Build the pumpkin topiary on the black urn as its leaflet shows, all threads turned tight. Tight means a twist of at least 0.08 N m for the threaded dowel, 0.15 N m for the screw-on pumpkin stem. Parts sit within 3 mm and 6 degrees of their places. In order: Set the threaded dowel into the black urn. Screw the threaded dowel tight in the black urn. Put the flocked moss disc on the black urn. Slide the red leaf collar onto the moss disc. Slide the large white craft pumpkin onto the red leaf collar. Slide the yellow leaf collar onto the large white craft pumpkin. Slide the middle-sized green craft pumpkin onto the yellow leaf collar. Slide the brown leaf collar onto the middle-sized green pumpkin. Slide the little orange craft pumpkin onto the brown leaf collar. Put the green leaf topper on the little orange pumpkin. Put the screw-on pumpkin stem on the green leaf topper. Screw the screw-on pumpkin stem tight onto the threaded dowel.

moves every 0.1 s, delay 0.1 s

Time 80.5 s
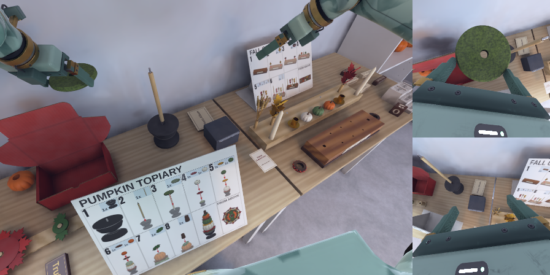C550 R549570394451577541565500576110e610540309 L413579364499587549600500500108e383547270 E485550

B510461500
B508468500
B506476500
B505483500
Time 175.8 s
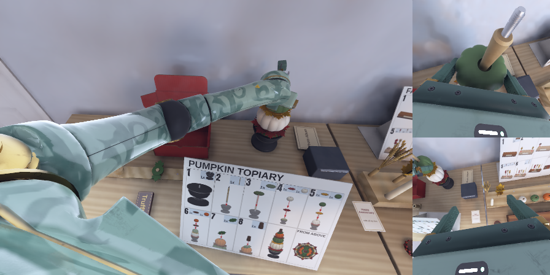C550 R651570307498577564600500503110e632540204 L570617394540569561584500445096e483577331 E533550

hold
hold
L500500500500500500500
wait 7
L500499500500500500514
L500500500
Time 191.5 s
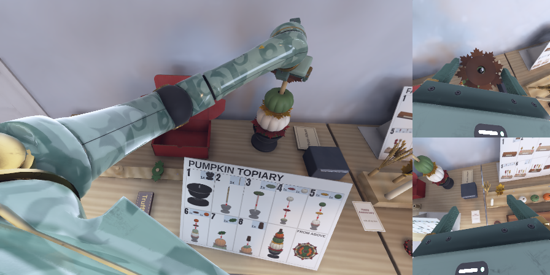C550 R651570307498577564600500503110e632540204 L570590394540569560584500445096e484570334 E533550

L500509499
L500511500
L499514500
L499520500
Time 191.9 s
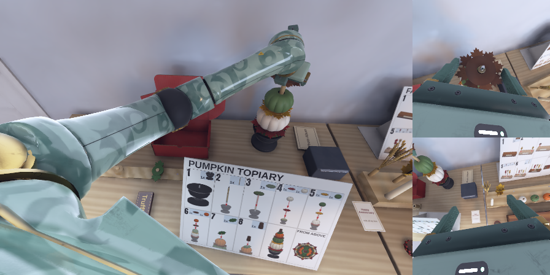C550 R651570307498577564600500503110e632540204 L570594394540569560584500445096e484571333 E533550

L500526500
L500524499
L499517499
L499511500
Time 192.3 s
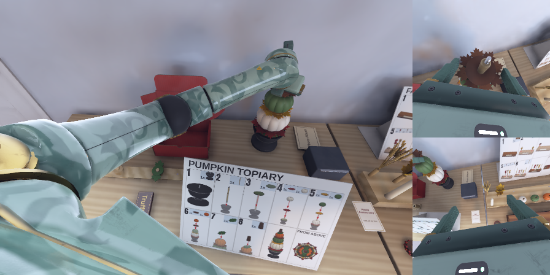C550 R651570307498577564600500503110e632540204 L571604394540569560584500445096e483575331 E533550

L499508500
hold
hold
hold
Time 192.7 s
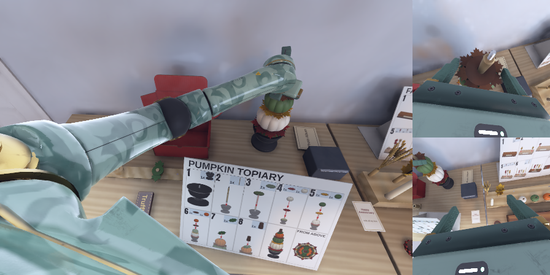C550 R651570307498577564600500503110e632540204 L570607394540569560584500445096e483576331 E533550

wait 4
L499500500
L499501500
hold
hold
L499501500500500500511
L499500500
hold
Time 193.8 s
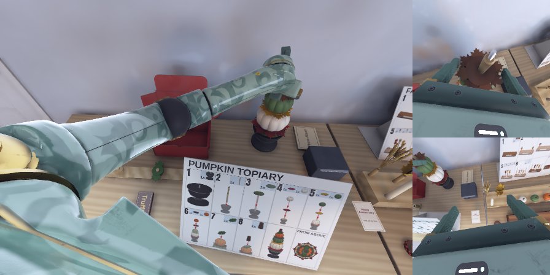C550 R651570307498577564600500503110e632540204 L570608394540569560584500445107e483576331 E533550

hold
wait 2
L497494495
L492486488
L487481483
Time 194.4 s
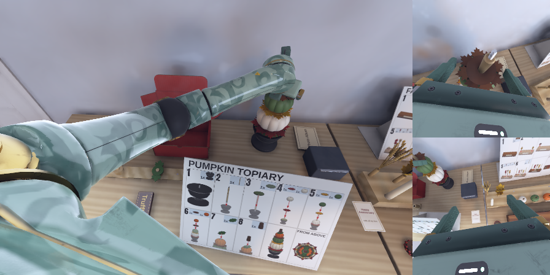C550 R651570307498577564600500503110e632540204 L570606394540569560584500445107e482576331 E533550

L482479481500499501500
L474482484500498501497
L461488491500496500500
L451493497500494500497e466515500
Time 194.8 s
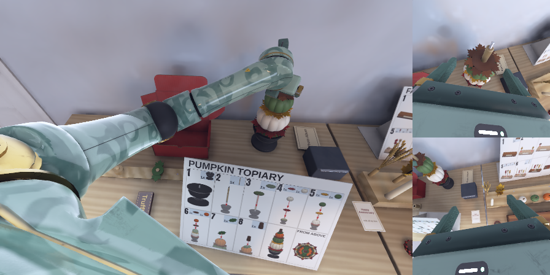C550 R651570307498577564600500503110e632540204 L562598386539569561584500446106e474580332 E533550

L447496499499493501500
L446497500499493501500
L446497501500493500500
L446497500500493500496
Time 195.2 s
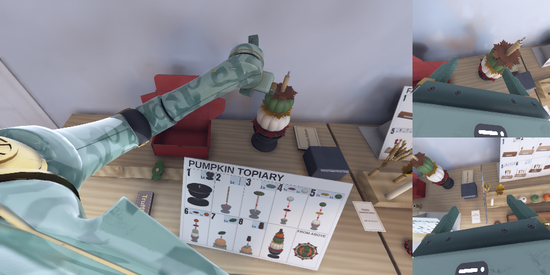C550 R651570307498577564600500503110e632540204 L540595386533569564589500454103e457585332 E533550

L446496500500492501500
L446496500500492501500
L446497500499493501500e459497492
L446497500499493501496e458495490
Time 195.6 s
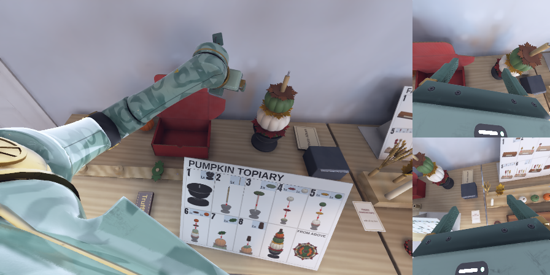C550 R651570307498577564600500503110e632540204 L517594386526569568593500464099e439586330 E533550

L446496500500493501500
L452497499500493500500
L463497500500495500500
L476498500500497501500
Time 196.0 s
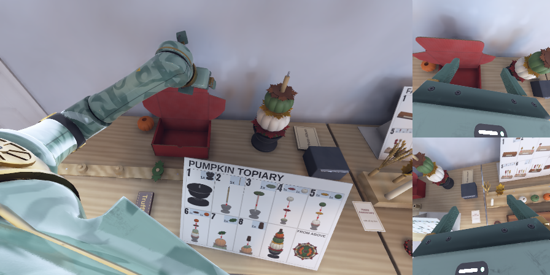C550 R651570307498577564600500503110e632540204 L495593386519569570596500473095e421582326 E533550

L489499500
hold
hold
hold
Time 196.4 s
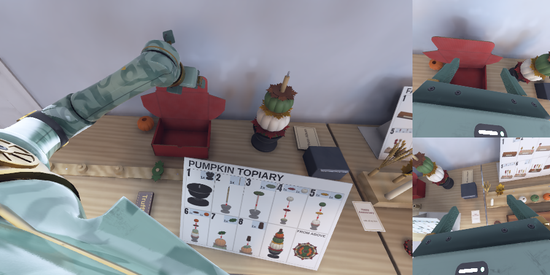C550 R651570307498577564600500503110e632540204 L488592386517569570597501476095e415579324 E533550

hold
hold
L499501500
hold
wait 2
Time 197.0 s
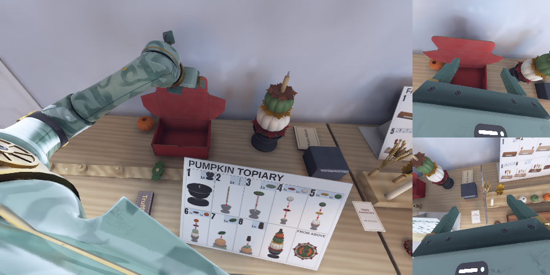C550 R651570307498577564600500503110e632540204 L488592386517569570597501476095e415579324 E533550

B498502496
B493509486
B487517472
B482525459
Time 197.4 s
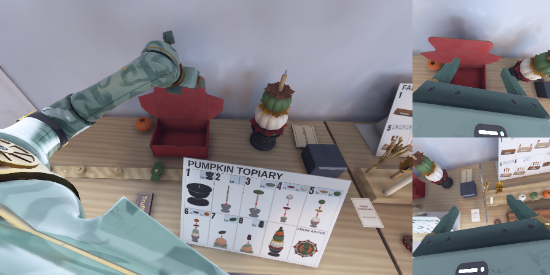C550 R651571307498577564600500503110e632540205 L488593386517569570597501476095e414579323 E533550

B478530451
B477532447
B478531449
B480527455
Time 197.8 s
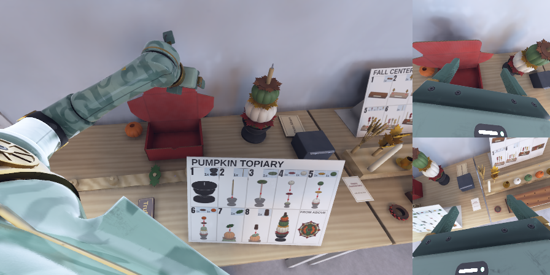C550 R651570307498577564600500503110e632540204 L488592386517569570597501476095e415579325 E533550

B485520467
B491512481
L502500500
hold
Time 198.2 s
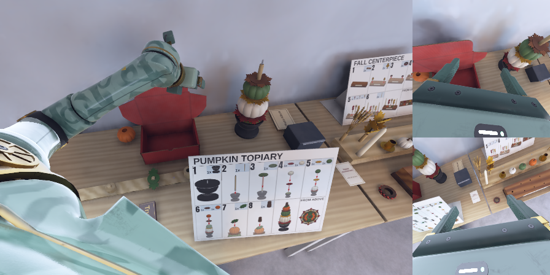C550 R651570307498577564600500503110e633540204 L489592386517569570597500476095e416579325 E533550

hold
hold
hold
L489508500500499500500
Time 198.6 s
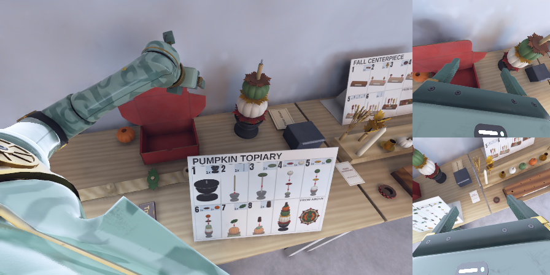C550 R651570307498577564600500503110e632540204 L488592386517569570597501476095e415579325 E533550

L479517500500497500500
L469523500500496500500
L462528500500495500500
L459531500500495500500
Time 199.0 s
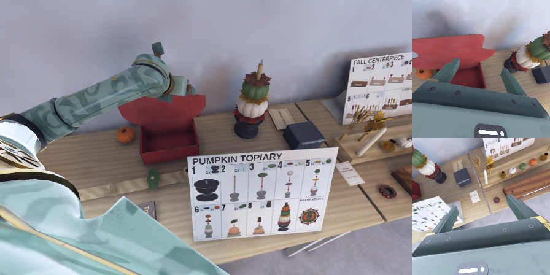C550 R651570307498577564600500503110e632540204 L478601386514569571598500481095e407577320 E533550

L460532500500495500500e471483480
L460531500500495500500e476485481
L460531499500495500500
L459531499500494500500
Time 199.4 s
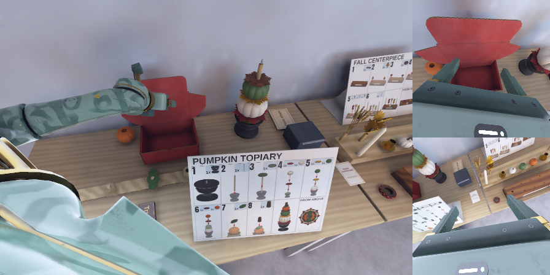C550 R651570307498577564600500503110e632540204 L460614386509569572599500488095e394569311 E533550

L460531500500494500500
L459532500500495501500
L459532500500495501500
L459532500500494500500
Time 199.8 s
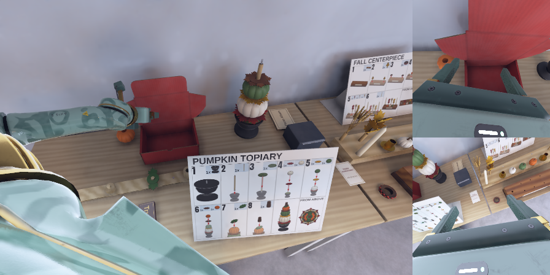C550 R651570307498577564600500503110e632540204 L442628386503569572600500496095e388565305 E533550

L459531500500494500500
L459531499500494500500e498512483
L460531500500495500500e500514484
L463531500500495500500
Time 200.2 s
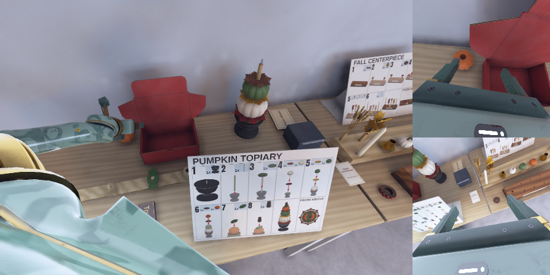C550 R651570307498577564600500503110e632540204 L424643386497569572600499505095e386569298 E533550

L467530501500495500500
L479526504
L492520506
L498512504
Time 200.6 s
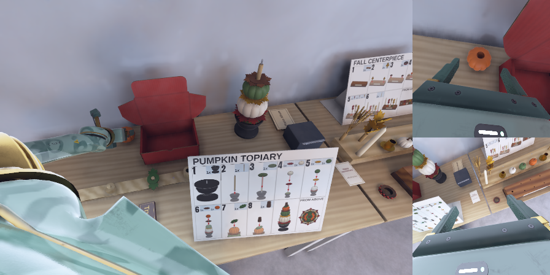C550 R651570307498577564600500503110e632540204 L413655387493569572600499510095e388575295 E533550

L500505501
L500502500
hold
hold
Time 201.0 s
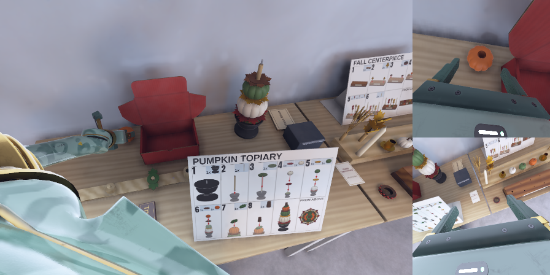C550 R651570307498577564600500503110e632540204 L412658388493569572600500510095e390578295 E533550

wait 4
L500499500
L501499500
hold
hold
hold
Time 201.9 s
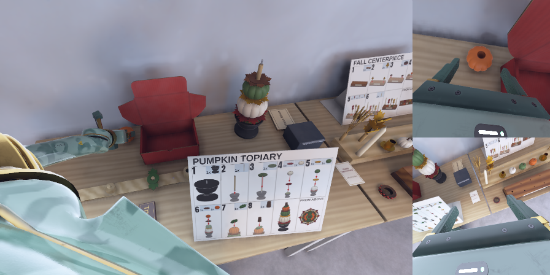C550 R651570307498577564600500503110e632540204 L413658388493569572600500510095e390578296 E533550

L498506504
L497512509500499501500
R500500500 L497515512
L498515513
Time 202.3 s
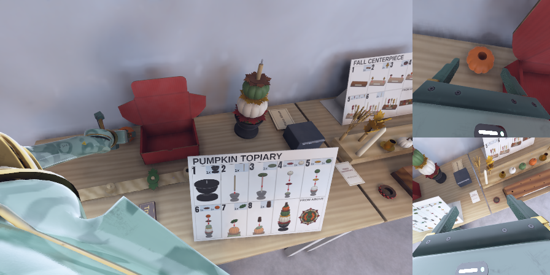C550 R651570307498577564600500503110e632540204 L412662392492569572599500511095e394582298 E533550

L497517515
L497518517
L498517516
L499513513
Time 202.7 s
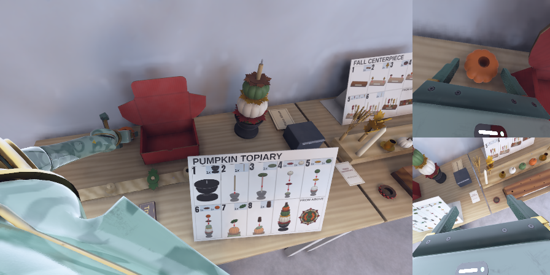C550 R651570307498577564600500503110e632540204 L411669398492569572599500510095e400586302 E533550

L499507506
hold
hold
hold
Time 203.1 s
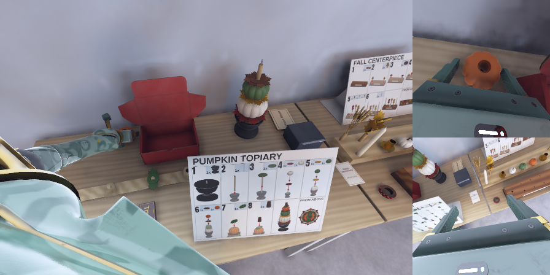C550 R651570307498577564600500503110e632540204 L411672401492569572599500510095e404589306 E533550

hold
L500500500500500500469
hold
hold
L500499500
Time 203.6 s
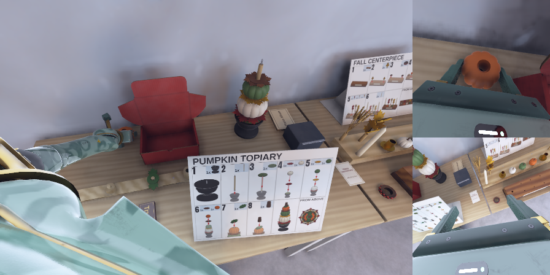C550 R651570307498577564600500503110e632540204 L411672401492569572599500510076e405589306 E533550

hold
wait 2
L500492496
L500485491
L499482482
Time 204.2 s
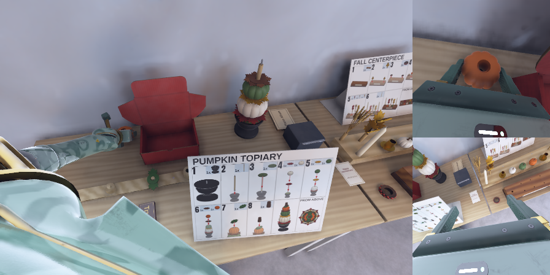C550 R651570307498577564600500503110e632540204 L411670399492569572599501510076e403588305 E533550

L499481473
L499478470e474483476
L499475471e476480477
L499469476e477474483
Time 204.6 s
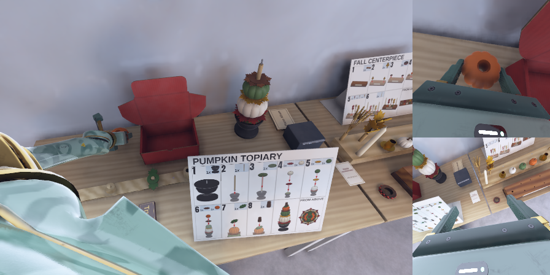C550 R651570307498577564600500503110e632540204 L410660388492569572599500511076e393581297 E533550

L501464481500501500500e479469488
L512464488500502500500
L524466495500503500500
L534469500500504500500
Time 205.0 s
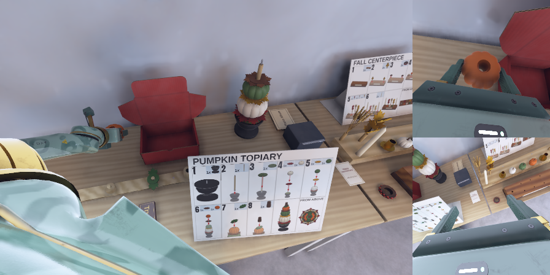C550 R651570307498577564600500503110e632540204 L414645381493569572600500509076e384569291 E533550

L542470504500505500500
L545470506500506500500
L544471506500506500500
L544471505500506499500
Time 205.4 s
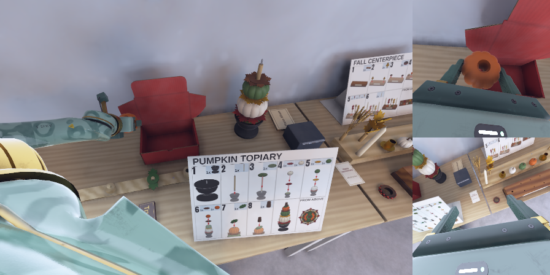C550 R651570307498577564600500503110e632540204 L432632383499569572600501501076e384563298 E533550

L544471505500506499500e510491525
L544471505500505500500e512498523
L544470505500505500500e515509519
L544470505500506500500e517519515
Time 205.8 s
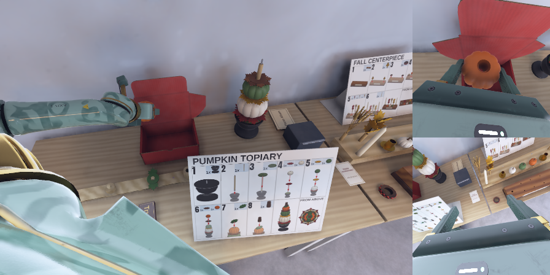C550 R651570307498577564600500503110e632540204 L451620385504569572600501493076e388560309 E533550

L543471506500506500500e521526514
L543471509500506499500e526528516
L543472511500507499500
L543473513500508499500
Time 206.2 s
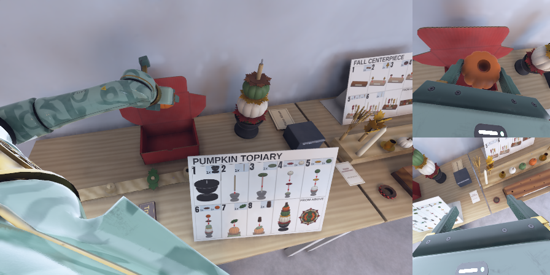C550 R651570307498577564600500503110e632540204 L470608388511570571599500484076e398570315 E533550

L543472516501508499500
L542473518501508500500
L542474520500509500500
L541475521500509499500
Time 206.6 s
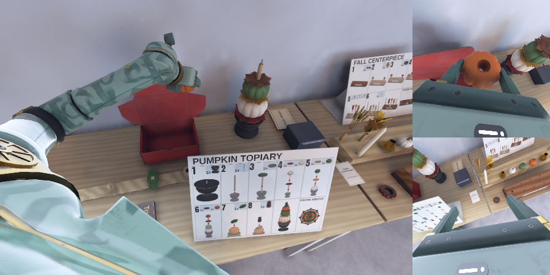C550 R651570307498577564600500503110e632540204 L489596396520570569596501472076e414577325 E533550

L541475523501509499500
L540475524501509499500e541496518
L540475524500510499500e542493517
L539476523500510499500
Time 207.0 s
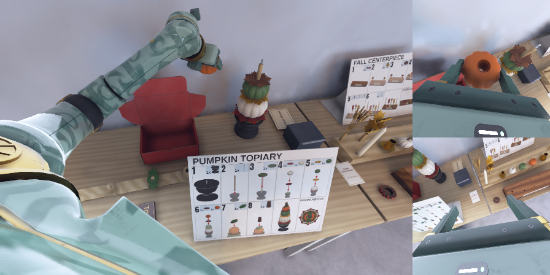C550 R651570307498577564600500503110e632540204 L508586406530570565591500458076e432576335 E533550

L538477522501509499500
L530481518501507499500
L520487512501505499500
L510493507
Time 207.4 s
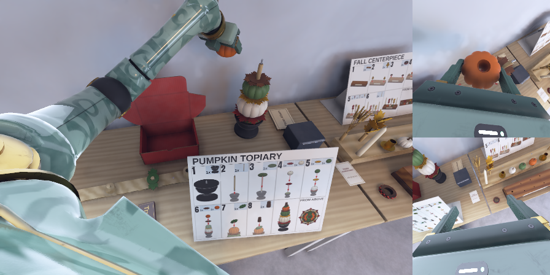C550 R651570307498577564600500503110e632540204 L523577414538570561585500447076e449570341 E533550

L504497503
L501499501500500500500
hold
L499500500
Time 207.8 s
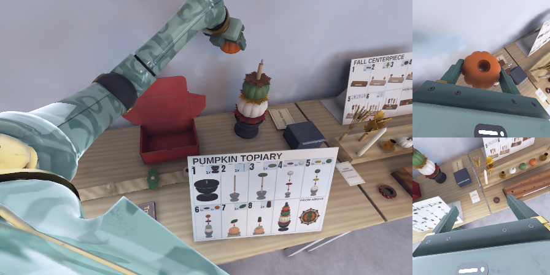C550 R651570307498577564600500503110e632540204 L525575416539570560584500445076e452568342 E533550

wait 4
L499500499
hold
hold
hold
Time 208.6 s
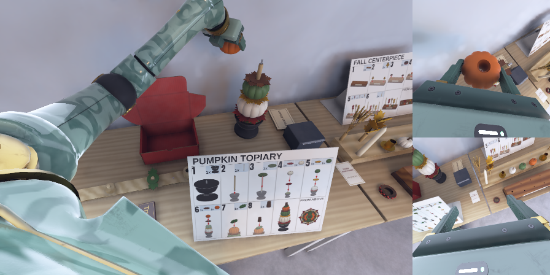C550 R651570307498577564600500503110e632540204 L525576416539570560584500446076e452568342 E533550

L513500498
L528501497
L541501497
L548502496
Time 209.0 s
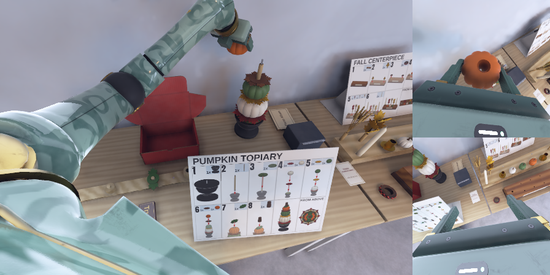C550 R651570307498577564600500503110e632540204 L533576415539570560584500446076e457567342 E533550

L546502495500500499500
L539503496
L523509498
L510516499
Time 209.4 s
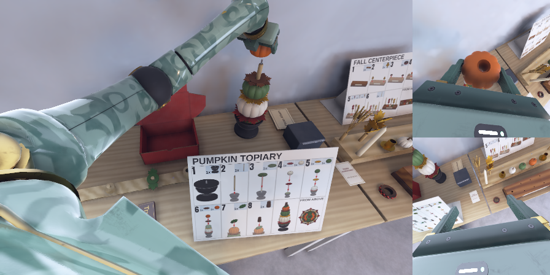C550 R651570307498577564600500503110e632540204 L551578413539570560584500445076e473563340 E533550

L502518499
L499517499
L499515499
L500514500
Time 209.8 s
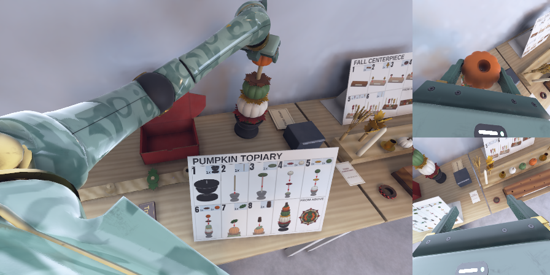C550 R651570307498577564600500503110e632540204 L552586413539569560584500446076e474566339 E533550

L500520500
L498528499
L498525499
L498520499
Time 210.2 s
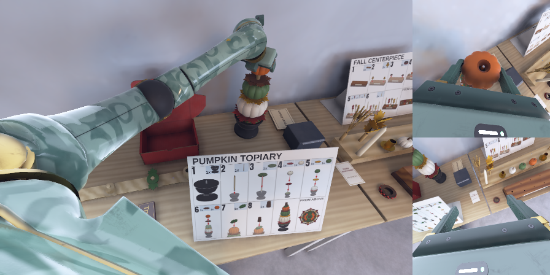C550 R651570307498577564600500503110e632540204 L553595413540569560584499445076e473569338 E533550

L499514499
L499509499
L498504499
hold
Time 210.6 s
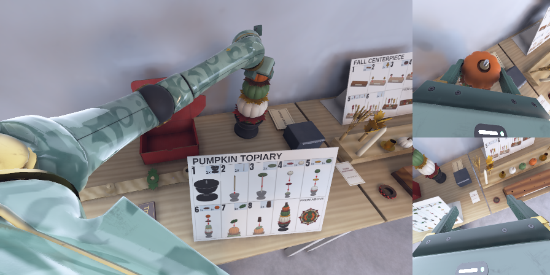C550 R651570307498577564600500503110e632540204 L553601413540569560584500445076e473572337 E533550

hold
L499499499500500500500
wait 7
L499499499500500500518
L499500499
hold
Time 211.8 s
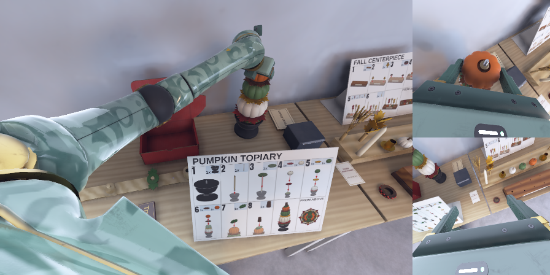C550 R651570307498577564600500503110e632540204 L553601413540569560584500445094e473572337 E533550

L499500500
hold
hold
L499497498
L494490491
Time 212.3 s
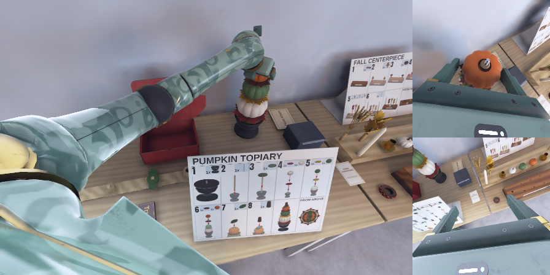C550 R651570307498577564600500503110e632540204 L552601413540569560584500445094e473572337 E533550

L489483484
L485477480
L483478478
L476488481
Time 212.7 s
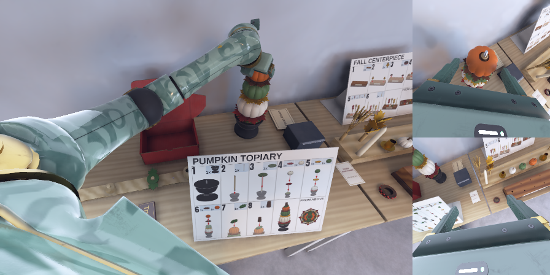C550 R651570307498577564600500503110e632540204 L548593406540569561584500445094e467574337 E533550

L469500485499499501500
L461512489
L455519491500498500500
L452522491500498500500
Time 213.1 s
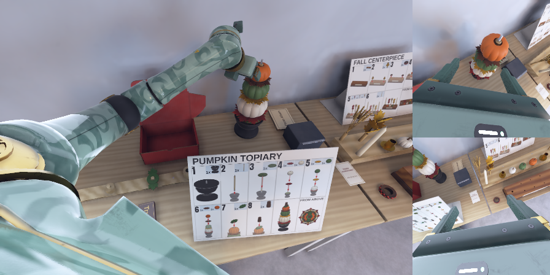C550 R651570307498577564600500503110e632540204 L533595400539569561585500447094e453578336 E533550

L453522491500498501500
L453523491
L453523491500498500500e454503482
L455523489500498500500
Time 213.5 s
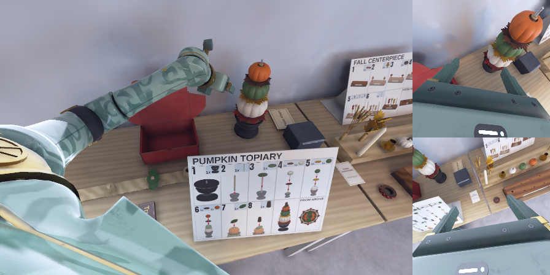C550 R651570307498577564600500503110e632540204 L513604396537569562586500449094e432582331 E533550

L457524486499497501497
L460523483499497501500
L462524480500497500500
L466525477500496500500
